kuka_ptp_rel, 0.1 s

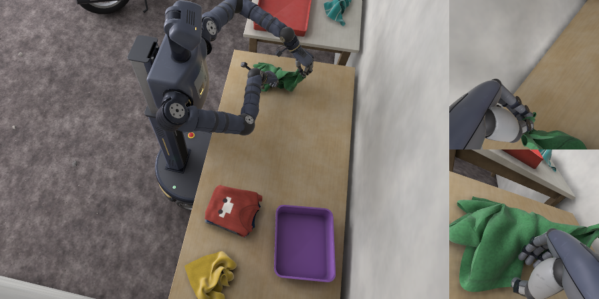R joints 59 -17 -99 74 31 -56 52, 375 300 819, 2 3 -100, 58 82 4, 30, tips 15 25 124, 21 69 125, 4 70 125, -13 69 121, -27 72 109. L joints 36 71 -45 106 67 -41 8, 551 326 932, 16 -7 -98, -90 41 -18, 0, tips 15 -39 125, 20 -53 126, 4 -52 125, -13 -47 122, -28 -49 109. Torso joints 716. Base. Camera 469 -887 2382, -13 43 -89, 97 24 -2

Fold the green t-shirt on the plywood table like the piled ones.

R: PTP_REL {A1 0.13, A2 -0.20, A3 -1.31, A4 -0.64, A5 -0.35, A6 1.10, A7 1.09}
R: GRIP(30.3)
L: PTP_REL {A1 -0.15, A2 -0.07, A3 -0.07, A4 -0.10, A5 -0.13, A6 0.20, A7 -0.01}
SET_torso({t1 1.7})
